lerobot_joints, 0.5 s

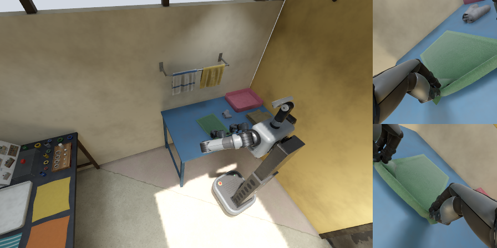R joints 1 36 -56 113 -14 -63 65, 431 -93 66, 3 -1 -100, 100 8 3, 0, tips 15 39 124, 24 49 125, 6 50 126, -13 47 121. L joints 36 55 -89 111 -4 -56 98, 462 114 58, 3 -1 -100, -100 9 -3, 0, tips 15 -36 123, 24 -51 125, 6 -51 125, -13 -47 121. Torso joints 799. Base. Camera -288 944 1469, 56 -34 -75, -48 -88 5
{"right_j1.pos": 1.4, "right_j2.pos": 36.3, "right_j3.pos": -55.9, "right_j4.pos": 112.6, "right_j5.pos": -14.4, "right_j6.pos": -62.8, "right_j7.pos": 64.9, "right_grip.pos": 0, "right_thumb_x.pos": 15.3, "right_thumb_y.pos": 38.5, "right_thumb_z.pos": 123.6, "right_index_x.pos": 23.7, "right_index_y.pos": 49.4, "right_index_z.pos": 124.5, "right_middle_x.pos": 5.6, "right_middle_y.pos": 49.9, "right_middle_z.pos": 125.7, "right_ring_x.pos": -12.6, "right_ring_y.pos": 47.4, "right_ring_z.pos": 121.2, "left_j1.pos": 35.9, "left_j2.pos": 54.9, "left_j3.pos": -89.0, "left_j4.pos": 110.7, "left_j5.pos": -4.4, "left_j6.pos": -56.2, "left_j7.pos": 97.8, "left_grip.pos": 0, "left_thumb_x.pos": 14.6, "left_thumb_y.pos": -36.0, "left_thumb_z.pos": 123.2, "left_index_x.pos": 23.8, "left_index_y.pos": -51.5, "left_index_z.pos": 125.3, "left_middle_x.pos": 5.6, "left_middle_y.pos": -50.7, "left_middle_z.pos": 125.4, "left_ring_x.pos": -12.6, "left_ring_y.pos": -47.3, "left_ring_z.pos": 121.1, "t1.pos": 798.8, "forward.pos": 0.0, "left.pos": 0.0, "turn_left.pos": 0.0}

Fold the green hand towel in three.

{"right_j1.pos": -3.0, "right_j2.pos": 35.8, "right_j3.pos": -58.0, "right_j4.pos": 109.0, "right_j5.pos": -19.2, "right_j6.pos": -58.5, "right_j7.pos": 67.7, "right_grip.pos": 0, "right_thumb_x.pos": 22.7, "right_thumb_y.pos": 78.1, "right_thumb_z.pos": 101.4, "right_index_x.pos": 21.8, "right_index_y.pos": 26.2, "right_index_z.pos": 112.1, "right_middle_x.pos": 5.6, "right_middle_y.pos": 35.5, "right_middle_z.pos": 117.7, "right_ring_x.pos": -13.1, "right_ring_y.pos": 47.3, "right_ring_z.pos": 121.2, "left_j1.pos": 33.5, "left_j2.pos": 53.3, "left_j3.pos": -91.2, "left_j4.pos": 108.2, "left_j5.pos": -7.8, "left_j6.pos": -55.3, "left_j7.pos": 100.3, "left_grip.pos": 0, "left_thumb_x.pos": 22.7, "left_thumb_y.pos": -76.1, "left_thumb_z.pos": 101.5, "left_index_x.pos": 21.8, "left_index_y.pos": -24.0, "left_index_z.pos": 111.1, "left_middle_x.pos": 5.6, "left_middle_y.pos": -36.6, "left_middle_z.pos": 117.1, "left_ring_x.pos": -12.7, "left_ring_y.pos": -47.2, "left_ring_z.pos": 121.1, "t1.pos": 798.4, "forward.pos": 0.0, "left.pos": 0.0, "turn_left.pos": 0.0}
